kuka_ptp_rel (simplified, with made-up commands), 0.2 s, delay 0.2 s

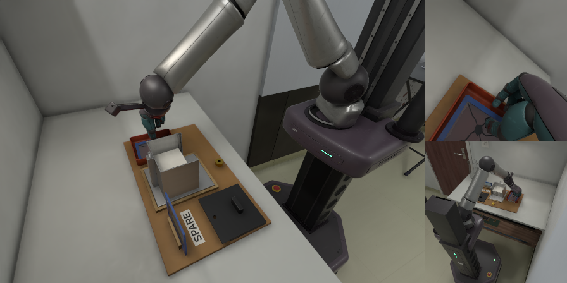R joints 25 43 10 91 -59 54 117, 533 -265 794, 0 -1 -100, -8 -100 1, 11, tips 15 28 124, 15 65 125, 6 43 74, -10 40 66, -21 39 60. Torso joints 574. Camera 658 313 1240, -40 -66 -63, -87 50 3

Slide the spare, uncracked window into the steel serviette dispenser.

GRIP(11.1)
SET_thumb({thumb_x -0.1, thumb_y 0.2, thumb_z 1.0})
